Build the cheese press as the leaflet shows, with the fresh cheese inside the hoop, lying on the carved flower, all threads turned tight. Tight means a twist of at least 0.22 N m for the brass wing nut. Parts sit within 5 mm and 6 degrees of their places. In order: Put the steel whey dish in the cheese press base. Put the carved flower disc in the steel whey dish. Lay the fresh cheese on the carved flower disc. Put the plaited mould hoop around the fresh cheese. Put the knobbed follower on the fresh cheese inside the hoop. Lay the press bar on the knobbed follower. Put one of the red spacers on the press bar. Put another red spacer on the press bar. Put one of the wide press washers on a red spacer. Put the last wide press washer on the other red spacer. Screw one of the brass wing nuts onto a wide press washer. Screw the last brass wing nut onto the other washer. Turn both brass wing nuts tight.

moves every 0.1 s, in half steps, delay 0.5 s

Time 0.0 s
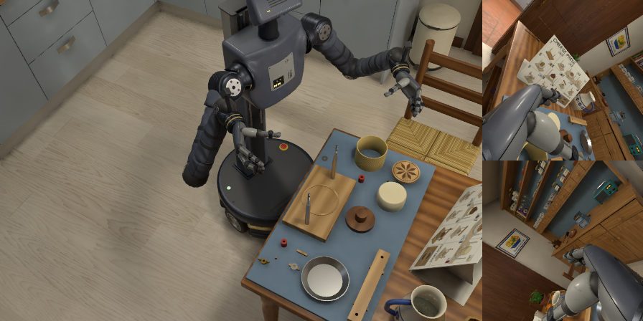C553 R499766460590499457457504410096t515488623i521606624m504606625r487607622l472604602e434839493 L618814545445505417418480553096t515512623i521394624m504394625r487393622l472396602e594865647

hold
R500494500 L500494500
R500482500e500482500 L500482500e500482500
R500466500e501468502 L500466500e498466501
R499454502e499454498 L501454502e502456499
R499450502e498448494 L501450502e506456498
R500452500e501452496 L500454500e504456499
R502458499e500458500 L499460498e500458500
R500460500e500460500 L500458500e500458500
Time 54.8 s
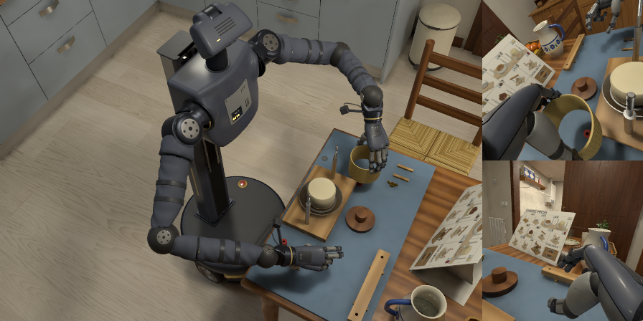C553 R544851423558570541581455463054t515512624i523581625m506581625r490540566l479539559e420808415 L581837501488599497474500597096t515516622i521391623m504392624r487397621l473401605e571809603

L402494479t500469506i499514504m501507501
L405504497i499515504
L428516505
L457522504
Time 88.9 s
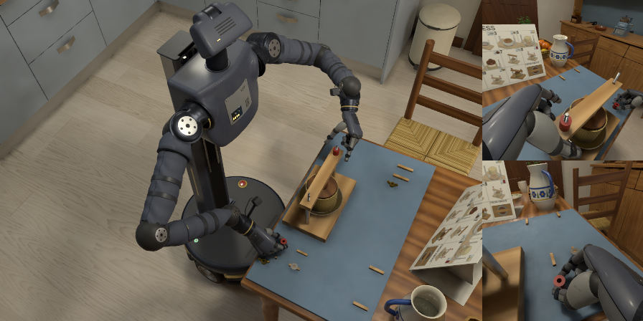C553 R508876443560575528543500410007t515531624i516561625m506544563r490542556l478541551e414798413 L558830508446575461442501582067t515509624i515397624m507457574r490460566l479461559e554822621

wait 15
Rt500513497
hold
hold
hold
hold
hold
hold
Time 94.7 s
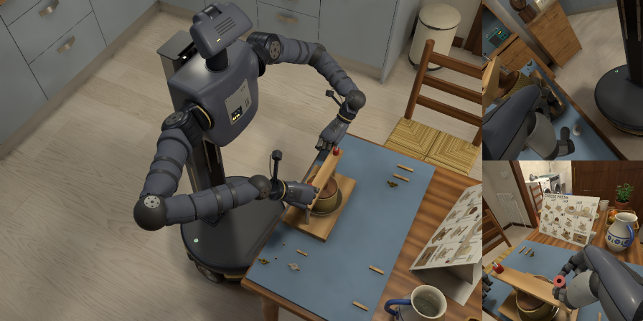C553 R530816460528575560591500458007t515531624i516561625m506545562r490543556l478542551e422762409 L553867538493600499575506566016t517475607i517431608m506456574r490460566l478461560e549825624

hold
hold
R503510497501500504500 L500514500
R505518496500500506500 L500528500
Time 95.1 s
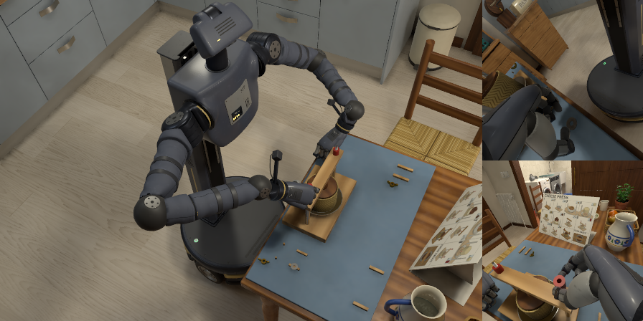C553 R530816460528575560591500458007t515531624i516561625m506545562r490543556l478542551e422762409 L554875536498600499582502558016t517475607i517431608m506456574r490460566l478461560e549828621

R503518497500500506500 L498530501
R499516498 L500526500
R498518501 L500520500
R500524500 L498512501
R500532500
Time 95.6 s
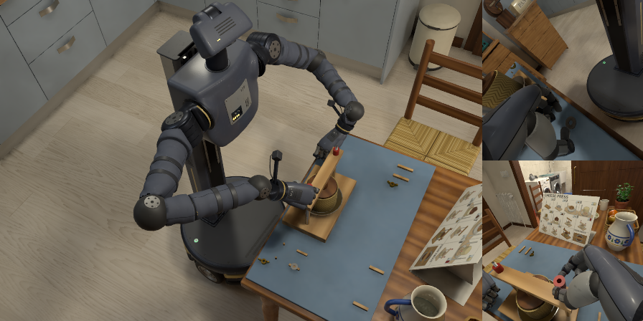C553 R530818460526575561591502458007t515531624i516561625m506545562r490543556l478542551e424762409 L554877537498600499582502558016t517475607i517431608m506456574r490460566l478461560e548829621

R500538500 L500506500
R502536499 Lt500501500
R502526499
R500514500
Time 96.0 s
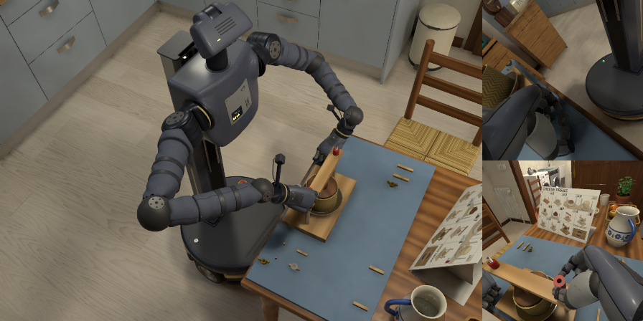C553 R530822459525576561591504458007t515531624i516561625m506545562r490543556l478542551e425764409 L554882537499600499582502558016t517475607i517431608m506456574r490460566l478461560e547830620

Li499499501
Lt500500501
hold
Rt501510497i501491497 Lt501497501i500503501
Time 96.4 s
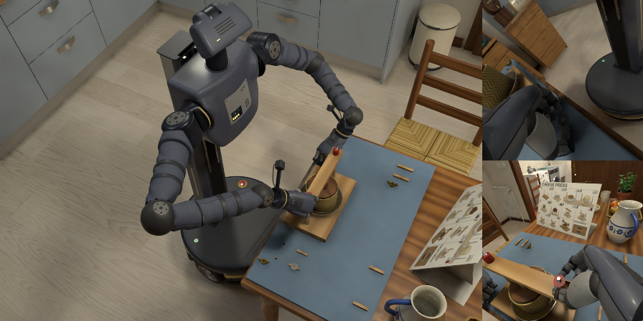C553 R530830459525576561591504458007t515531624i516561625m506545562r490543556l478542551e427768408 L554882536499600499582502558016t517475606i517431607m506456574r490460566l478461560e547830620

Rt500504499i500497499 Lt501490501i501510501
Rt500499500i500501500 Lt500498500i500502500m500500499r500500499l501500499
Rt500498500i500502500 Lt500496499i500502499m500500497r500500497l501500497
Rt500497500i500503500 Li500502498m500500497
Rt500496500i500504500 Lm500500497r500500497l501500497
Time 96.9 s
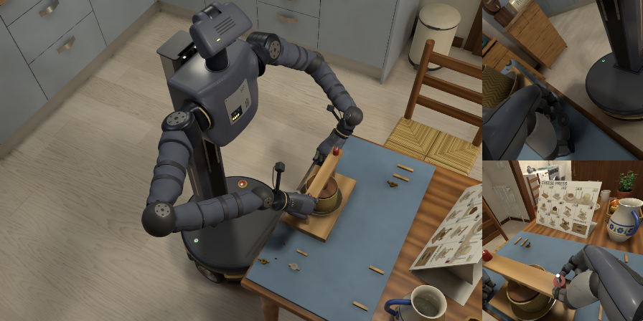C553 R530831459525576561591503458007t515531624i516561625m506545562r490543556l478542551e427769408 L554882536499600499582502557016t517475606i517431607m506456574r490460566l478461560e547830620

Rt500494500i500506500m500499505r500498504l500498504 Lm500500497r500500497l501500497
Rt500496500m500499506l500499503 Lt501497499m500500497r500500497
Rm500500506r500498507l501498505 Li501503499m500500497r500500497l500499498
Rm500500506r500500504l501499503
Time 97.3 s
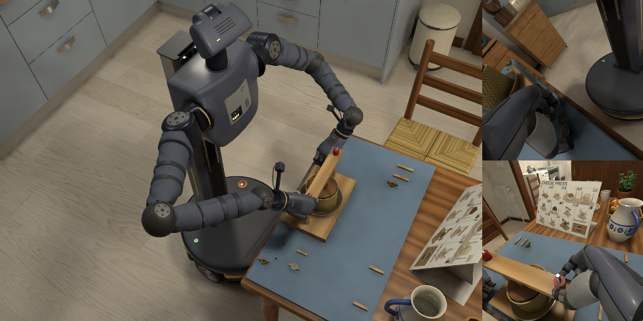C553 R530831459525576561591504458010t515529624i515563625m506545562r490543556l478542551e426769408 L554882536499600499582502558010t517471606i518436607m506456573r490460565l479461559e547830620

Rm500500502r500500504 Lm500500497r500499498l500499498
Rm500500502l500500502
Rm500500502r500500502
Rr500500502l500500502 Lm500499499r500499499l500499499
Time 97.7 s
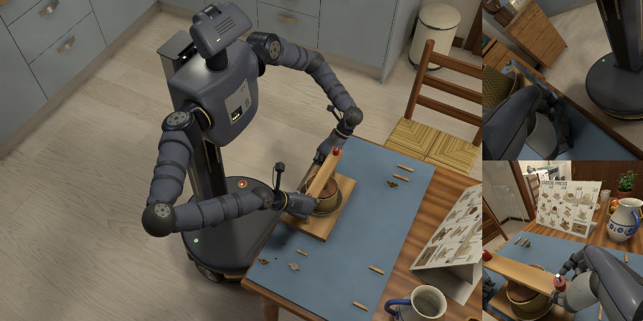C553 R530831459525576561591504458018t515523624i515570625m506544567r490541559l478540554e426769408 L554882536499600499582502558009t517470606i518436607m506456568r490460561l479461555e547830620

Rm500500502
Rr500499501
Rt500496501i499505501l501500501
Rt500486502i499517502
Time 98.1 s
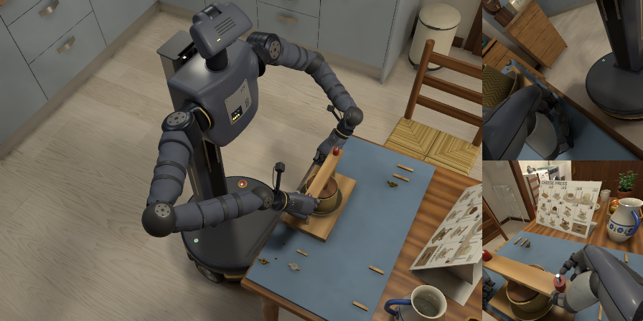C553 R530831459525576561591504458019t515523624i515570625m506544571r490541564l478539557e426769408 L554882536499600499582502558009t518470606i518436607m506456565r490459559l479460553e547830620

Rt500474500i499526500m500500501
Rt501471498i501525498
Rt501479497i501518497
hold
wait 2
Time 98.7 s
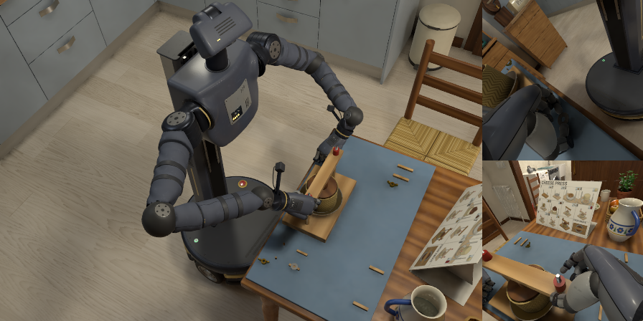C553 R530831459525576561591504458034t514514626i514583627m506544574r490540566l479539559e427769408 L554882536499600499582502558010t518470606i518436607m506455564r490459558l478459552e547830620

R500486500t500504501i500496501e501484502 L499492502
R499474498t500511501i500488501 L499476502
R497472490496500501500t500513501i500488501 L501452502500498500500
R492480481492502502500t500511498i500491498e487492504 L502432501
